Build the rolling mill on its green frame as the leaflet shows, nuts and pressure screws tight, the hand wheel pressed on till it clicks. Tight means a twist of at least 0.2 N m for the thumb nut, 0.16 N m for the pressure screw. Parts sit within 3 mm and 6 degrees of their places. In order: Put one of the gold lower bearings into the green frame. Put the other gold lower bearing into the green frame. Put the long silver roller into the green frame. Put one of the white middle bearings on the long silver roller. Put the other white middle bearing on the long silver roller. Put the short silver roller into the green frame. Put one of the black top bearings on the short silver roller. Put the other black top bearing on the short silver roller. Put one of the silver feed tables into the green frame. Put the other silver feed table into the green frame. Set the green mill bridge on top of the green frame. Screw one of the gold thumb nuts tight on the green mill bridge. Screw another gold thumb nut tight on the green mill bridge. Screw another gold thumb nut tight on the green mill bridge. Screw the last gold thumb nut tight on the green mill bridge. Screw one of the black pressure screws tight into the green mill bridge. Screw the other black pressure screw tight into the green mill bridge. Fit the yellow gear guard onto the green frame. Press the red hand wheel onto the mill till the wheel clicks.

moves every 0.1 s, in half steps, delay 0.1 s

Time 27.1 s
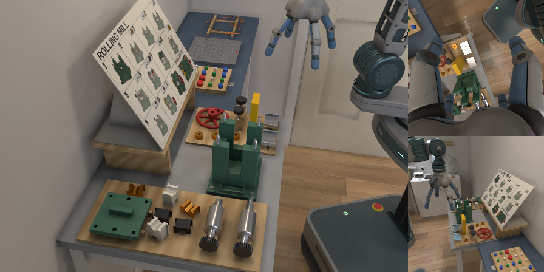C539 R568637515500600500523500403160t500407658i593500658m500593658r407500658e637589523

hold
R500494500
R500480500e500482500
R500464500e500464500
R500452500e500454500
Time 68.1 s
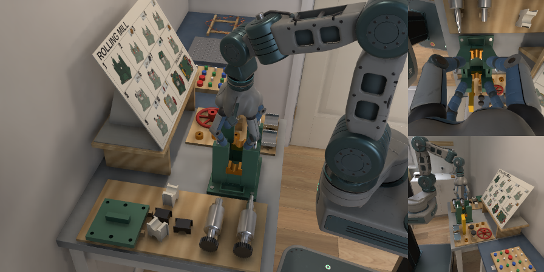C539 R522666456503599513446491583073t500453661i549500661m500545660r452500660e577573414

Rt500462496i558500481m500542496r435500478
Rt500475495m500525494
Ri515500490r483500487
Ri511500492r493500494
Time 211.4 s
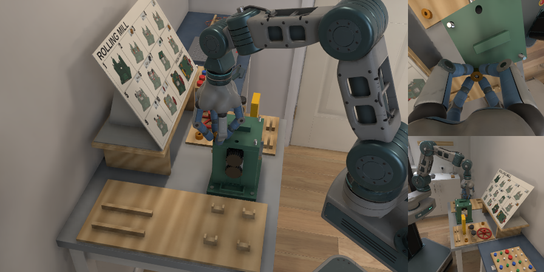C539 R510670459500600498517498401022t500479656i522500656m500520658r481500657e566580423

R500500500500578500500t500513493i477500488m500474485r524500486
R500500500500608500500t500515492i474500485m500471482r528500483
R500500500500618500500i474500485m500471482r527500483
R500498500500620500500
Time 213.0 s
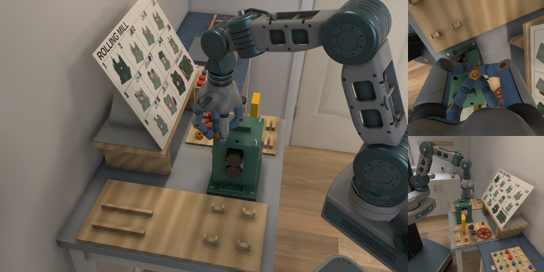C539 R510670461500600502479498598019t500476656i520500656m500514655r483500657e567580421

R499500493500618500500i475496485r526497483
R498500495500618500500i475496485r526496483
R496500494500618500500i475496486r526496483
R494500495500618500500i475495486m500482490r526495483
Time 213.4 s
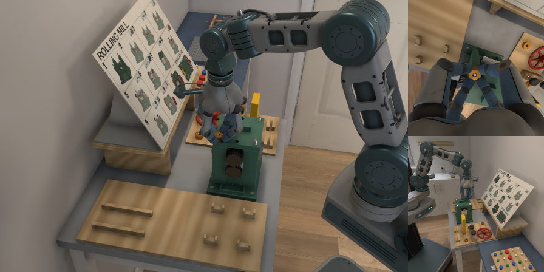C539 R511670460502600501569498572019t500476656i520500656m500514655r483500657e566581421

R493500497502618501500i475495485r526495483e496510498
R493500497502618501500i475495485m500483490r526495483
R492500499502620501500i475495485r527495483
R492500503500590500500t500520490i475495485r526495483
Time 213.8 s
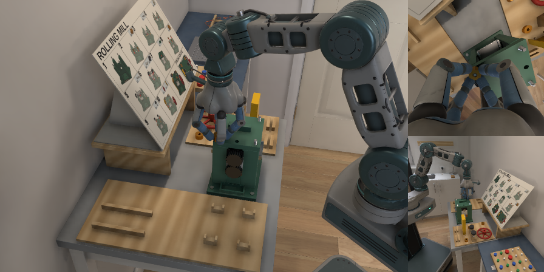C539 R511670459503600499600497494019t500477656i520500656m500515656r483500657e566582421

R494500504501542503500i475495485r527495483
R494500504501512503500i475494485m499483491r527494483
Ri475494485r526494483
R493500506500500500500i475494485m499484491r526494483
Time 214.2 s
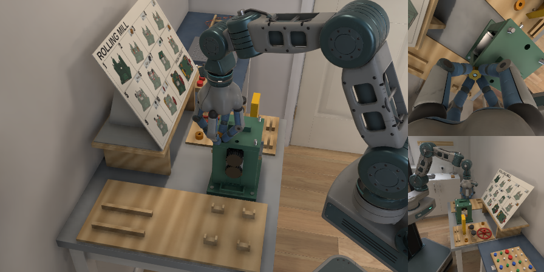C539 R511670459502600499593498464019t500477656i520500656m500515656r483500657e566582421

Ri475494485r527494483
Rt500514493i482497490m500489494r519497488
Rt500504498i495499497m500497498r506499497
Rt500499500i501500500m500501500r499500500
Rt500498500i502500500m500501500r498500500
Ri501500500
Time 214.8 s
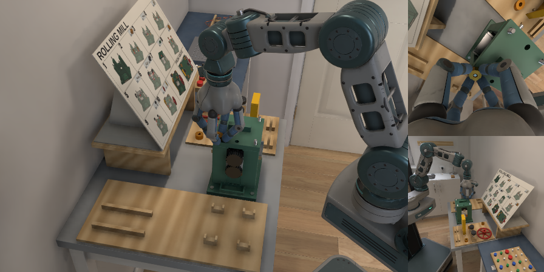C539 R511670459503600499594497465021t500477656i521500656m500517656r482500657e565582421

Rr501500499
R498500499t500502500
hold
Rm500497498r502500499
Rt500502500i499500500m500495498r503500499
R499500502500472500500
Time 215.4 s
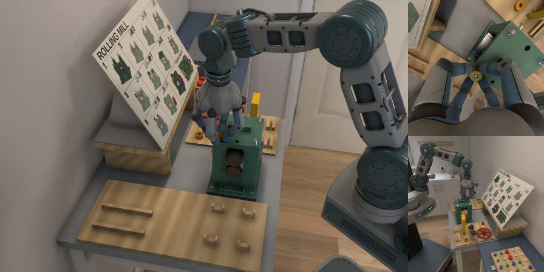C539 R510670459502600499593498464024t500477656i523500656m500520657r479500657e565582421

R499500502500430500500m500494498r504500499
R501500503500402500500i499500500
R501500503500392500500m500493497
R500500504500392500500i498500499e502504495
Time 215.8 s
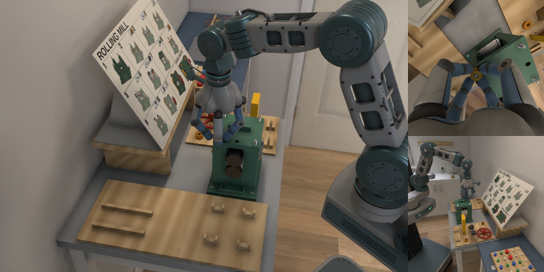C539 R510670459503600500600497506023t500478656i523500657m500519657r481500657e565582421

R499500502500392500500i498500499m500492497r503500499
R499500502499392502500i497500499r504500499
R498500504499392502500t500502499
R499500502500392500500m500492497
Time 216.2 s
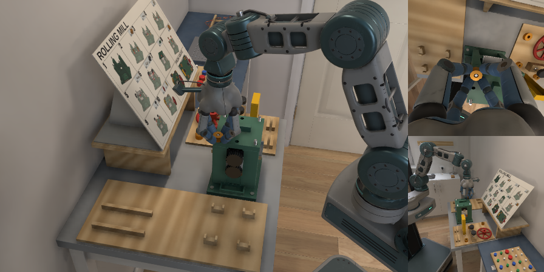C539 R511670459502600501567498575022t500477657i523500656m500518657r481500657e566582420

R497500501502392501500m500492496
R497502501500392500500t500503499i496500498m500492496r504500498
R497502501500392500500
R498502499500392500500t500504499m500492496r503500498e503502499
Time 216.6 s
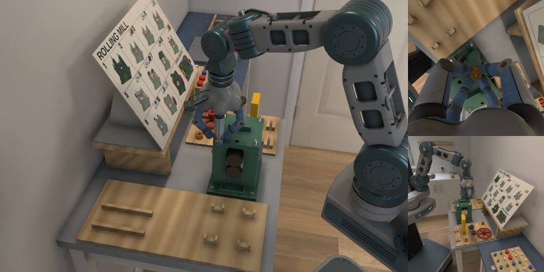C539 R510669460500600503495497600021t500477657i523500657m500517657r482500657e567580420

R498500499500392500500t500501500i500500501m500496498r501500499
R498500499500392500500t500507497i491500496m500489495r511500495
R501500503500392500500t500515492i481500490m500479488r522500488
R503502508500420500500t500522489i475500485m500470482r532500482
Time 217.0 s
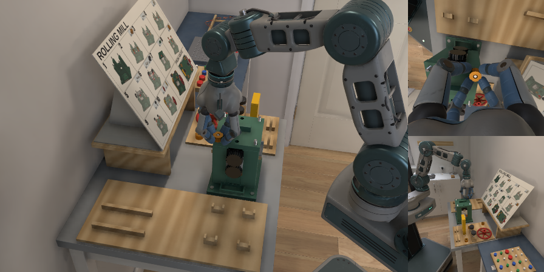C539 R510669459498600501425498566027t500474658i520500656m500520657r478500658e567580420

R502504510500460500500t500516492i479500488r533500481
R500502509t500514493i478500487r531500482
hold
hold
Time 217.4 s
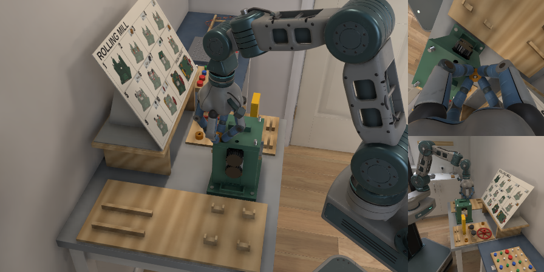C539 R510669459498600501406497535019t500481655i517500654m500519657r479500657e568579421

R502502510500544500500
R502502510500588500500
R503502508500608500500
R504502506500612500500e497508497
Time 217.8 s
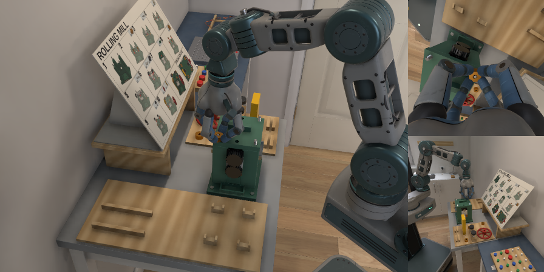C539 R510669459498600502420497560019t500480655i517500654m500518657r479500658e567579421

R505502504500612500500i476500485m501473483r528500483
R504502502500612500500
R504502502500612500500i476500486m501473483r527500484
R504502502500614500500i475500485m502473483
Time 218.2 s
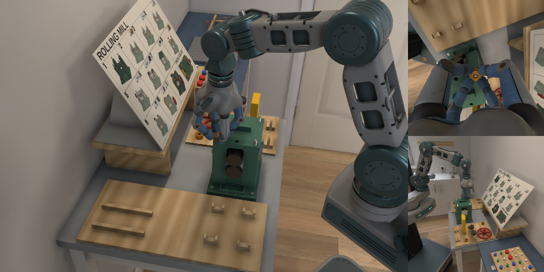C539 R510669460499600503485497599019t500480655i519500655m500518657r481500657e567580420

R499502497500614500500i473500484m502476485r524500486
R499502497498612499500i473500483m502476485
R496502498500610500500m503476485e496510498
R496502498500612500500t501517491i472499482m503476485
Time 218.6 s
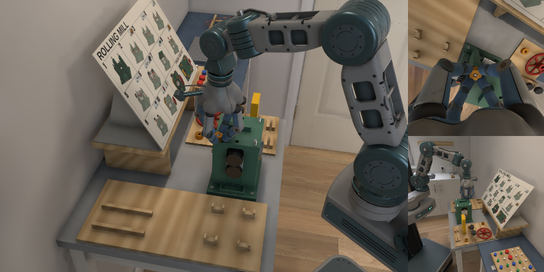C539 R511669460502600501560498580019t500478656i520500655m500516656r482500657e566581421

R499500497500612500500t501517491i474499483m504476485r526499484
R496500498502610501500t501517491i473499483m504476485r525499485
R496500498502610501500i473499483m504476486r526499485
R496500498500604500500t501516492i473499483m504475485r526499485
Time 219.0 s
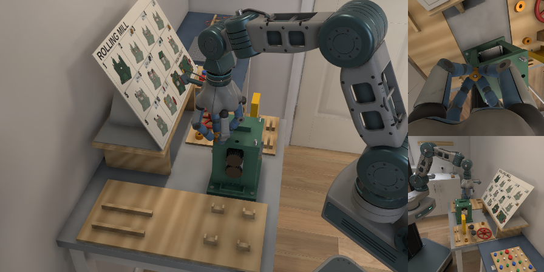C539 R510670460503600500599497514019t500479655i519500655m500517656r481500657e565582421

R496500500500568500500t501517492i473499483m505476486r525499486
R498500499500528500500t501516492i473499482m505475485r526499485
R498500499t501515492i474499483m505474484r526499485
Rt501515492i475499484m505474484r526499485
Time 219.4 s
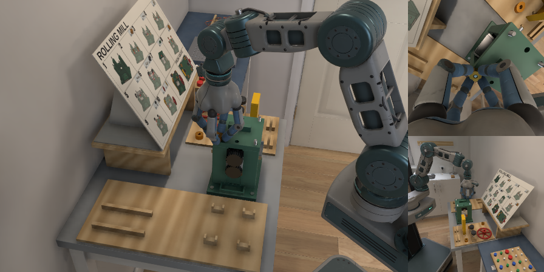C539 R510670459503600499594497466019t500480655i519500655m500518657r481500657e565582421

Rt501515493i474499484m505474485r525499486
Rt500508497i486499493m503486493r513499494
Rt500500499i500500499m500500499r500500499
Rt500498500i502500500m500502500r498500500
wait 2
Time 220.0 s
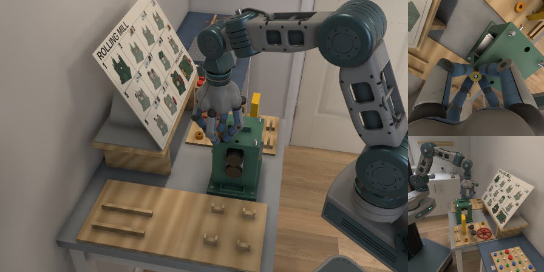C539 R510670459503600499594497466022t500479655i520500655m500520657r479500658e565582421

hold
hold
R500488500m500498499
R500474500
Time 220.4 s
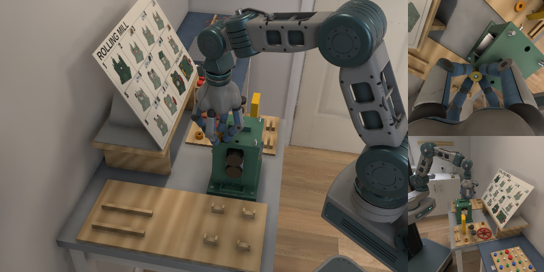C539 R510669459502600499594497465024t500478655i522500655m500521657r478500658e565582421

R500466500
R500468500t500501500i499500500m500503500r497500500
R500480500t500499501i501500501m500505500r496500500
R500494500500500500500t500498502i503500502m500505501
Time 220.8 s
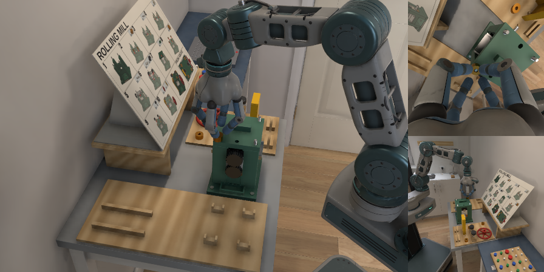C539 R510663459502600499594498465024t500478655i521500655m500521657r477500657e566581421

hold
Rt500498501i503500501
Ri502500501m500501500
R498496510500490500500t500500501i501500501r501500500
R492490527499470502500t500501500
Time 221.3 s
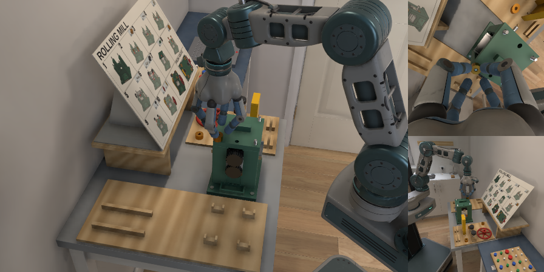C539 R510663459502600499594498465031t500475657i525500657m500525657r475500658e567580421

R487488544500446504500e487510523
R484486554500420504500e485512528
R484486554500404504500m500499500e483510534
R482490555502398505500t500499500
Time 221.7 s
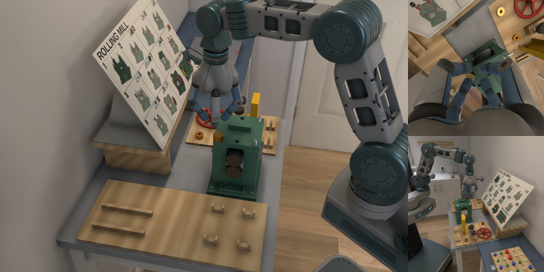C539 R507660469500600500599500511030t500476657i525500658m500525657r476500658e564582425

R482498553504398506500
R485502552505398504500
R487510553505396504500
R487518553505396504500
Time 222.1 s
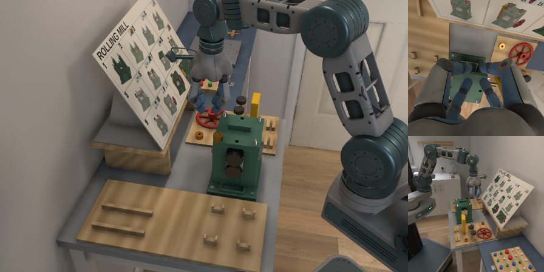C539 R504660480497600501565501576030t500475657i525500658m500524657r476500657e560583432

R492528556506396505500e488518536
R496538557506396505500e490524537
R502552563509400504500
R507570571509404504500
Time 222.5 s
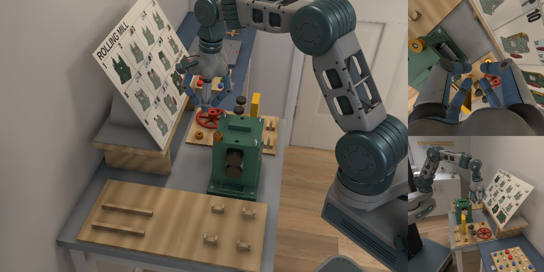C539 R502666492493600501495499600030t500475657i525500658m500524657r476500657e558587441

R507580567507422503500
R501582551505450502500
R495580531504474500500
R489576515
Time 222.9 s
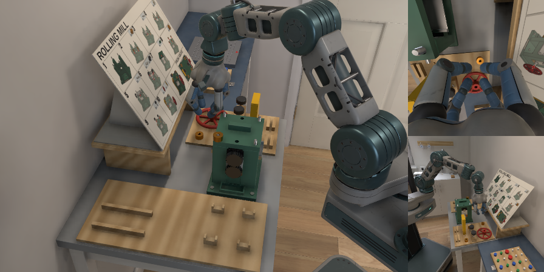C539 R503683504491600501449494586030t500475657i525500658m500524657r476500657e554593451

R485568509502498501500
R487560505
R491542505e490524507
Re495516502
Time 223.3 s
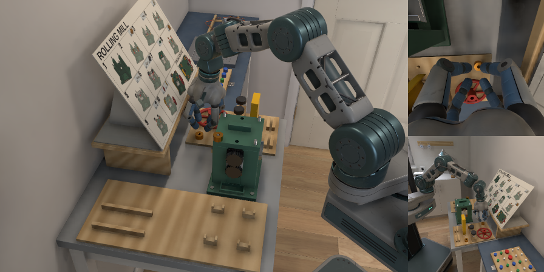C539 R500697506491600502446494584030t500475657i525500658m500524657r476500657e550600457

R500502500
hold
hold
R497514501
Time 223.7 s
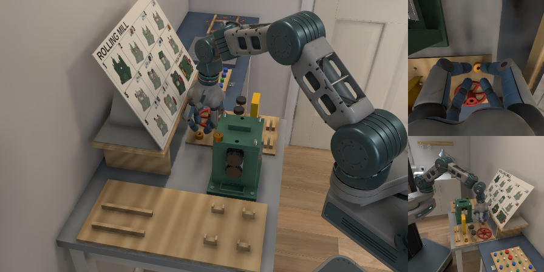C539 R500698506491600502447493584030t500475657i525500658m500524657r476500657e549602457

R495528502
R491534505
R491534505
R495528502
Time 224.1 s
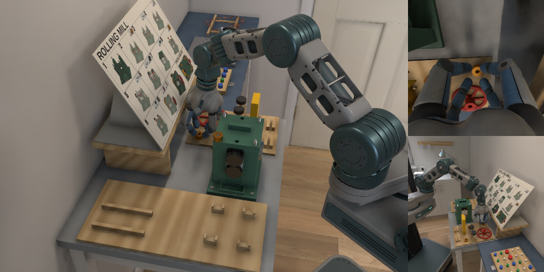C539 R498704507491600502447493584030t500475657i525500658m500524657r476500657e548604458

R495522502
R497512501
hold
R500502500499500502500t500505500i494500500m500495500r505500500
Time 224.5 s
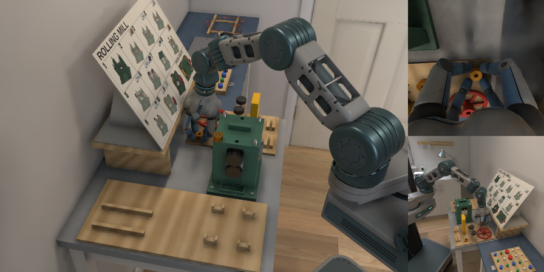C539 R498707507491600502447493584030t500475657i525500658m500524657r476500657e546607460

hold
Rt500505500i494500500m500495500r505500500
Rt500501500i498500499m500499500r501500500
Rt500503499i494500497m500495498r505500498
Rt500505497i491500495m500492496r508500496
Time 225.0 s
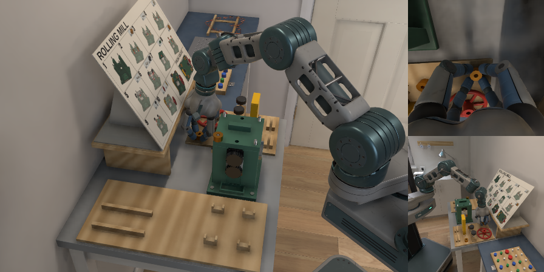C539 R498707508490599502447493584023t500479658i521500659m500521658r479500658e546607460

hold
hold
Ri492500497
hold
R503494499
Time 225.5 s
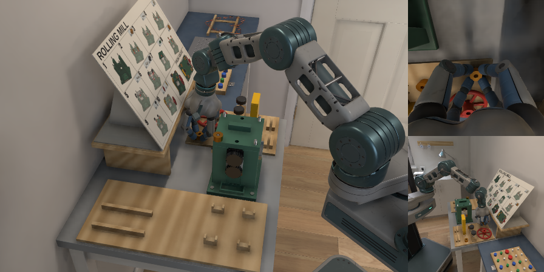C539 R498708508490599502447493584021t500480657i520500657m500520657r480500657e546607460

R504482500501500498500
R506472501
R504468500
R503474499
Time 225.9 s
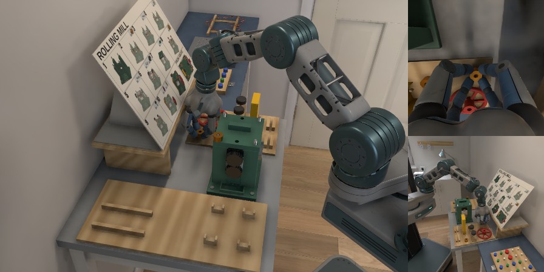C539 R498705507491600502447493584021t500480657i520500658m500520657r480500657e547605459

hold
hold
hold
hold
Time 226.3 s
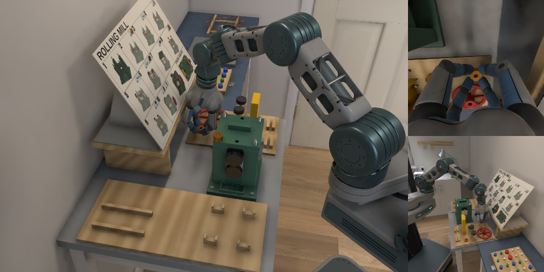C539 R499701507491600502447493584021t500480657i520500658m500520657r480500657e548603458

R510480498501490498500
R522458495503476499500
R537432491503456497500
R547416488502438495500e539458467
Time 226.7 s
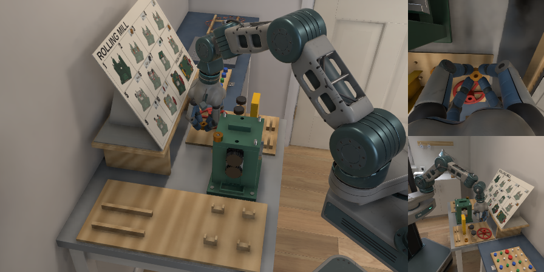C539 R502696506491600503437492577021t500480657i520500658m500520657r480500657e550600457

R547414488503422493500
R548422487501412492500
R543434487501406492500
R541444488501404492500
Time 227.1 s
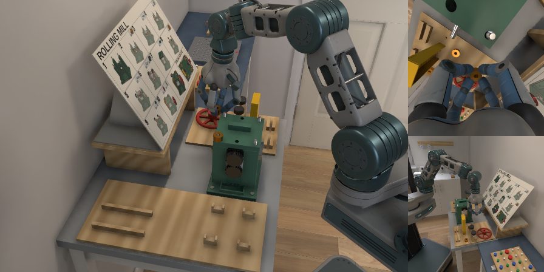C539 R512678504494600501405494530021t500480657i520500658m500520657r480500657e557591450

R538452484500404491500
R536458483499406493500
R535468481499406493500e516488474
R536474479498406495500
